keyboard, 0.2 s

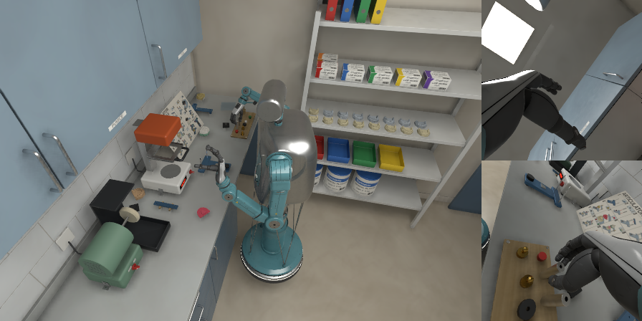R -36 1201 1705, 1 100 0, -78 1 -63, 30, tips 15 24 124, 24 69 125, 6 70 125. L -175 838 924, -85 -52 8, -53 84 -7, 96, tips 15 12 123, 21 -106 124, 4 -106 125. Base. Camera 2183, -1 68 73, 100 1 0

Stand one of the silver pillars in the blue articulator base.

R> f3
